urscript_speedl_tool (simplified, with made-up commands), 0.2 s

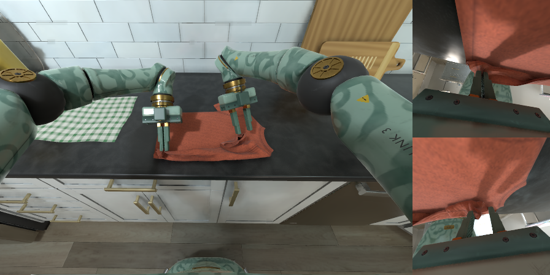R 123 375 352, 25 76 -60, 92 0 39, 33. L -127 384 283, 4 64 -77, 100 0 5, 3. Base. Head 0 50. Camera 590, 0 77 64, 100 0 0

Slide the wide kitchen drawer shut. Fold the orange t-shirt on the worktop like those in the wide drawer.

right: speedl(in_tool([0.043, 0.026, -0.026, -0.01, 0.26, 0.02]), a=5)
right: rq_move(179)
left: speedl(in_tool([0.000, 0.000, 0.000, 0.00, 0.00, 0.00]), a=5)
left: rq_move(254)
set_base([0.000, 0.000, 0.00])
set_head([0.00, 0.00])
